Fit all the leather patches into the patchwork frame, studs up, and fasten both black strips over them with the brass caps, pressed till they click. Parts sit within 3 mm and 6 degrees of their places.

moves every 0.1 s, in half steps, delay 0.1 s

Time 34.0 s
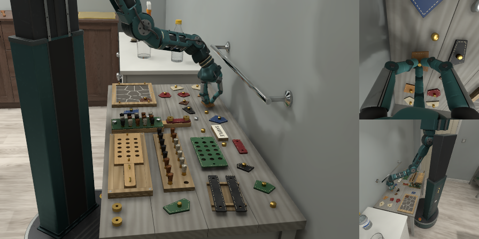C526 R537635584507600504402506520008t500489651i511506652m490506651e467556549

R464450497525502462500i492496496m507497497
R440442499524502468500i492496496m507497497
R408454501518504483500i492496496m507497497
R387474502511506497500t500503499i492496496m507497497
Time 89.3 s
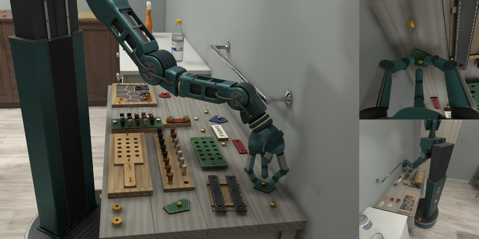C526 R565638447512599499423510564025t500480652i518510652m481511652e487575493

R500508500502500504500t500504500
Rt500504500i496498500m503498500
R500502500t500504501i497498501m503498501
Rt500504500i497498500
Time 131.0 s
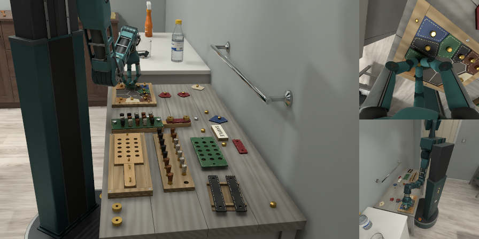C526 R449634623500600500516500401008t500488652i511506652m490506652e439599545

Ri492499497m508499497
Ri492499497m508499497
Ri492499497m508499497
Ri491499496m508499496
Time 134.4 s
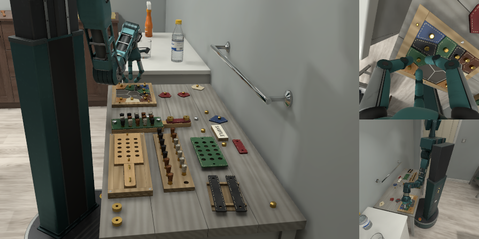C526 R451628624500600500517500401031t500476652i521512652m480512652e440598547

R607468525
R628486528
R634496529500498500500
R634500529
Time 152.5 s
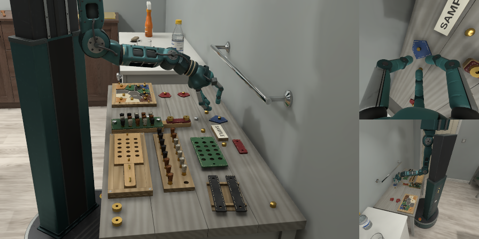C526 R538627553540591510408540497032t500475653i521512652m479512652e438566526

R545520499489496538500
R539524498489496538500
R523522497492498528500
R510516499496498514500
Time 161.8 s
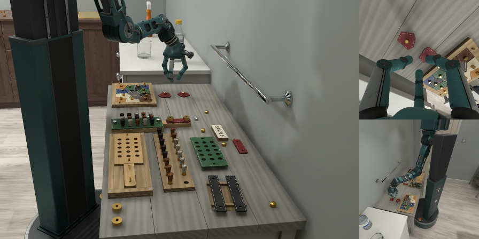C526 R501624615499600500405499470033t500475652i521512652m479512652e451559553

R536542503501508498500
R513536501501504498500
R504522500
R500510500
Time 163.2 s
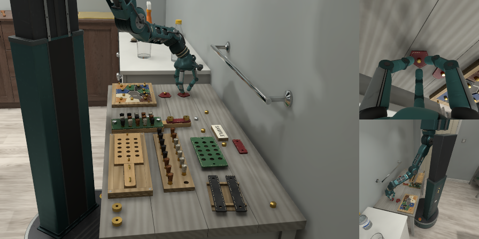C526 R511636616500600500402500478026t500479652i519511652m482511652e459554561

R500518500t500505500i496498500m504498500
R500510500t500505500i496498500m504498500
R500506500t500505500i496498500m504497500
Rt500505500i496498500m504498500
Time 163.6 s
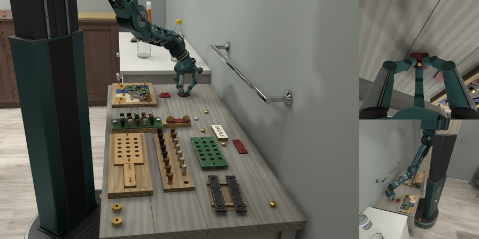C526 R511639616500600500402500478016t500485652i515508652m486508652e461552563

R499504497t500505500i496498500m504498500
Rt500505500i496498500m504498500
Rt500499500i501500500m504498500
R498504496t500502498i496498498m503498498
Rt500506496i491495495m508496495
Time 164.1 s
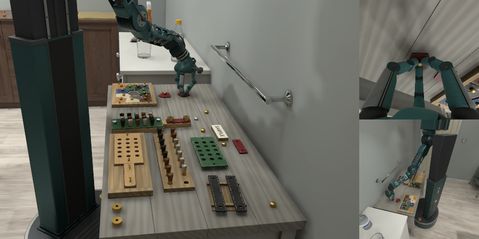C526 R511639616500600500402500478009t500489653i513507653m489506653e461552563

Rt500511495i487492493m511494493
hold
R498500499t500508497i490494495m509495495
R498498499t500507497i491494495
R498492499m508496496
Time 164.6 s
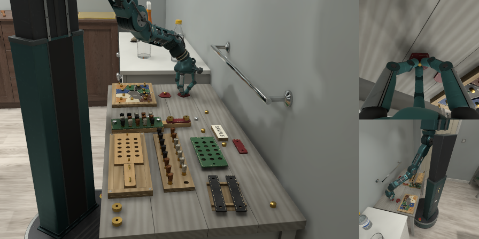C526 R511639616500600500402500478007t500490652i512507652m490506652e461552563

R500484500t500506497i492495496
R500468500500502500500m507496496
R497450498500508500500
R485434493501528498500
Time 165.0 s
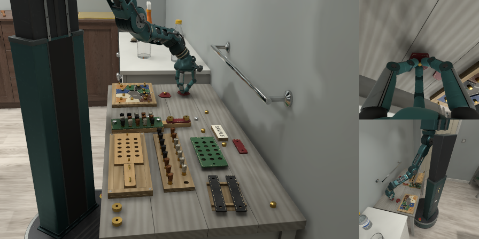C526 R511636616500600500402500479007t500489652i512507652m490506652e459554561

R473428491503550499500
R463448487507568497500i492495496
R458476484509578496500
R457492481515584495500
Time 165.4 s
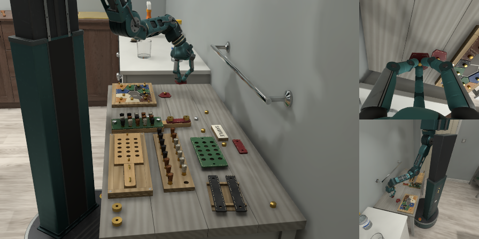C526 R506623614502600503401501511007t500489652i512507652m490506652e454557558

R459494482519584495500m506496497
R457496481525582497500
R456494483529580499500
R460494485534578502500
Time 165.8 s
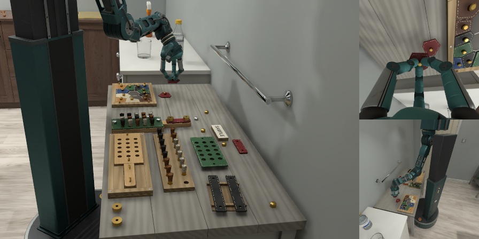C526 R497621610510598514425498566007t500489652i512507652m490506652e449559555

R464494490536576506500
R468494495539576509500
R471494501539574512500
R474494505540574519500
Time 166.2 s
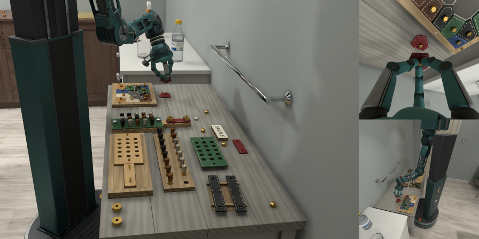C526 R489620609520593531472475593007t500489652i512507652m490506652e445562547

R473496507541572525500
R473496507538570530500
R470498507532570536500
R468500506526570542500
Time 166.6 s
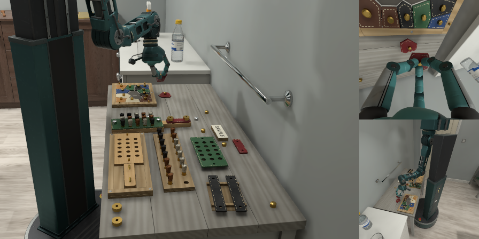C526 R483618610526586545526449582007t500489652i512507652m490506652e443564540

R466500503520570545500
R463502496509570547500
R460504490498568550500
R454508479486568547500
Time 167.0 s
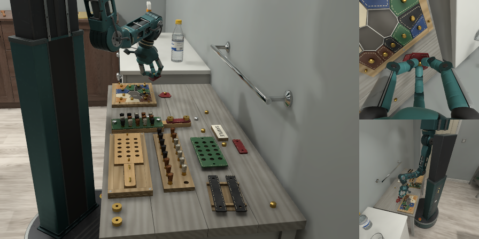C526 R476618611522587544576456547007t500489652i512507652m490506652e442565537

R453512469474566543500
R453524458466562538500
R457534451462554533500
R464548455466542522500
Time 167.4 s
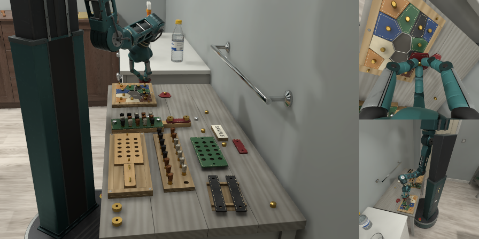C526 R466622604510597520599489508007t500489652i512507652m490506652e443564538

R477554468474528512500
R487546483487514506500
R496530495496504502500
R499516497
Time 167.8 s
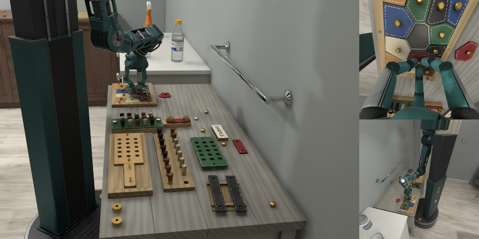C526 R460632596500600500599500486007t500489652i512507652m490506652e443564538

hold
Ri493494496m507497496
Ri493494496
Ri493494495
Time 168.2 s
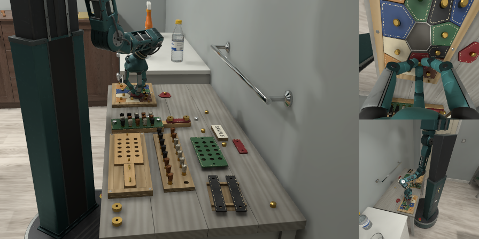C526 R460634596500600500599500486007t500489652i512507652m490506652e443564538

Ri493494495
Ri493494496
Ri493494496
Ri493494496m506497497
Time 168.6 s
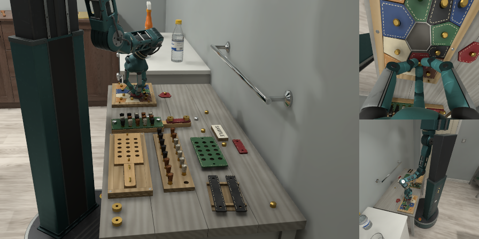C526 R460634596500600500599500487007t500489652i512507652m490506652e443564538

Ri493494496m506497497
Ri493494496
R498502499500498500500i493494496
R497506498i493494496
R497508498i493494496
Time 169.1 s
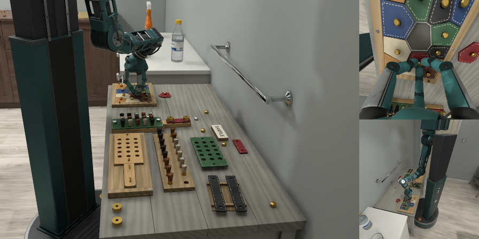C526 R460634596500600500599500487007t500489652i512507652m490506652e443564538

R500510500i493494496
R500508500i493494496
R500508500i493494496m506497497
R500506500i493494496m506497497
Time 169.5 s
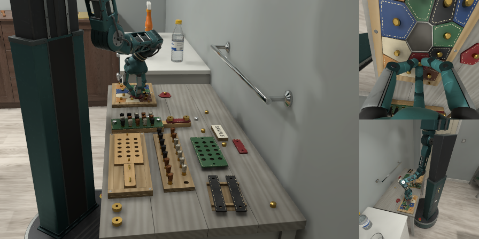C526 R460636596500600500599500487007t500489652i512507652m490506652e443564539

R502504501i493494496m506497497
Ri492494496
Ri492494496m506497497
R500502500i492494496m506497497
Ri493494496m506497497
Ri493494496m506497497
Ri493494496m506497497
Rt500504498i495496497m505498498
Rt500501499i498498499m502499499
R500500500t500499500i501500500m499500500
Rt500499500i501501500m499501500
R500498500t500498500i502501500m498501500
R500496500t500498500i502501500m498501500
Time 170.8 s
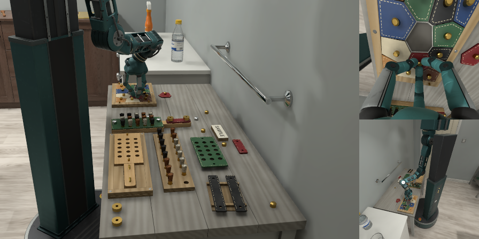C526 R460637596500600500599500487010t500488652i513507652m489506652e443564539

R500490500t500493500i505503500m495503500
R500482500t500489500i509505500m491505500
R503472499t500490500i507504500
R516454508500506500500
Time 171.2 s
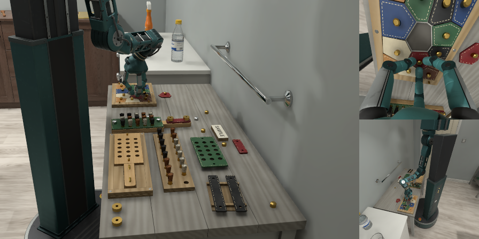C526 R460635596500600500599500487021t500482652i517510652m485509652e443564538

R535440519500514500500
R568450539500528500500
R596472553499538502500
R611498560499544502500
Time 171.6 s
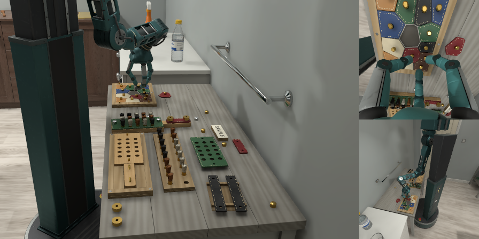C526 R467624600500600501597500477032t500476652i522512652m479512652e447563542

R606518557500542500500
R577538539499530497500
R543546521501518498500
R516540508501508498500
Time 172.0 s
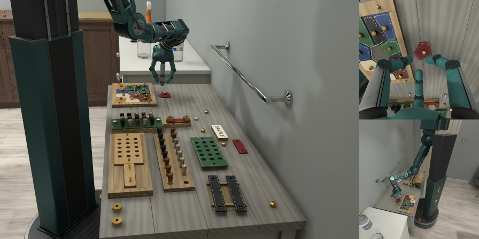C526 R488627611499600499587500451032t500476652i522513652m479512652e461556554

R505526503
R500514500
hold
hold
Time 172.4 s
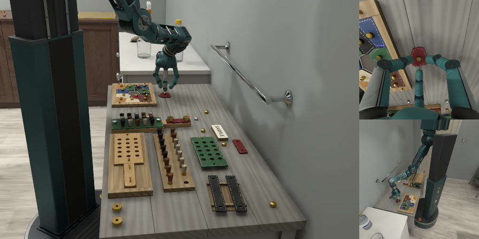C526 R491633612500600500585500448033t500476652i522513652m479512652e464554557

hold
hold
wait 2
R499510502t500505500i496497500m504498500
R499522502
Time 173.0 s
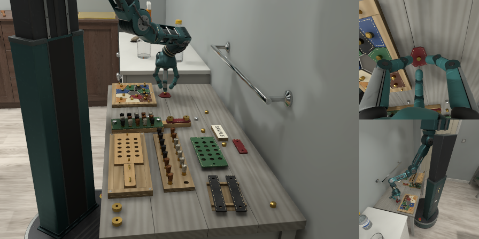C526 R490634612500600500585500448033t500476652i522513652m479512652e464554557

R500526500t500505500m504498500
R500524500t500505500i495497500m504497500
R500518500t500505500m504498500
R500512500t500505500i495497500m504498500
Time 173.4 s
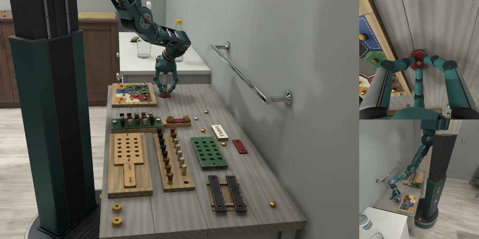C526 R490638612500600500585500448022t500481652i517510653m483510652e465552559

Rt500505500i495497500m504497500
Rt500505500m504498500
R499504497t500505500i496498500m504498500
R499504497t500499500i496497500m500500499
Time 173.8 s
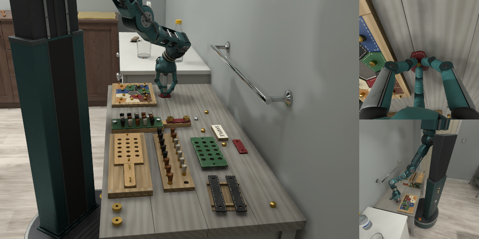C526 R490639613500600500585500448011t500487653i512507653m487507653e466552560

R499504497i495497500m499500500
Rt500504498i497498498m504498498
Rt500509497i494497496m510494496
Rt500513495i491495494m514491493
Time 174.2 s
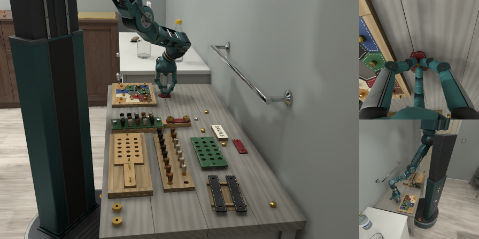C526 R491639613500600500585500448008t500488652i509505652m488507652e466552559

Rt500511495i490494494m513492493
R498502496t500509496i491495495m511493494
R499498497t500508496i492496495m510493494
R499494497i493496496m510493495
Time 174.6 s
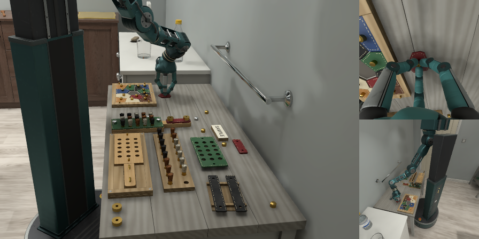C526 R490639612500600500585500448007t500489653i509505652m488507653e466552559

R498486499i494496496m509494495
R498472499t500507496m509494495
R493456500i494497497m509494495
R478442498500498500500t500507497m508494495
